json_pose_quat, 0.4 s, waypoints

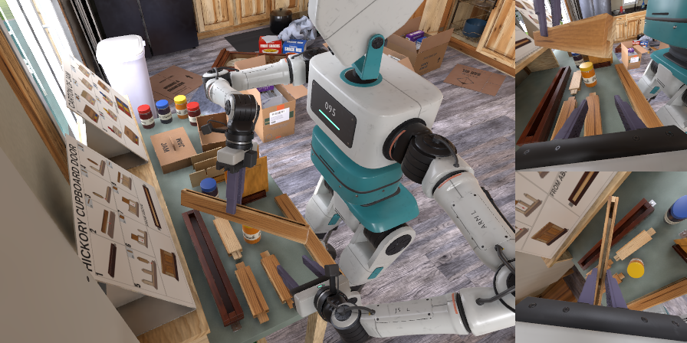R 446 49 1020, 27 30 -92, -69 -61 -40, 19. L 344 196 884, 2 -87 -49, -100 -1 -2, 64. Base. Camera 594 627 1705, -26 -68 -69, -92 39 -4
{"right": {"position": [0.446, 0.049, 1.020], "rotation": [0.194, -0.894, 0.398, -0.065], "gripper": 0.019}, "left": {"position": [0.344, 0.196, 0.884], "rotation": [0.349, 0.607, -0.612, 0.367], "gripper": 0.064}, "base": [0.000, 0.000, 0.000]}

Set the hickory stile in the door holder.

{"right": {"position": [0.505, 0.028, 0.945], "rotation": [0.097, -0.789, 0.603, -0.059], "gripper": 0.009}, "left": {"position": [0.342, 0.197, 0.877], "rotation": [0.350, 0.621, -0.602, 0.360]}}
